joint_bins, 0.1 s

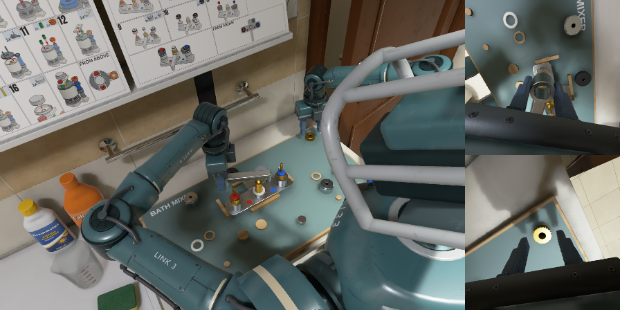R joints 95 38 -114 69 -79 72 -133, 569 -288 887, 0 0 -100, -33 -94 0, 47. L joints 94 31 -88 97 -86 94 -52, 464 110 1000, 0 1 -100, 88 -47 -1, 36. Torso joints 396. Base. Camera -57 310 1661, 63 -29 -72, -50 -86 -9

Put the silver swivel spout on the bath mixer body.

128 128 128 128 128 128 128 110 128 115 130 121 128 129 99 0 128 128 128 128
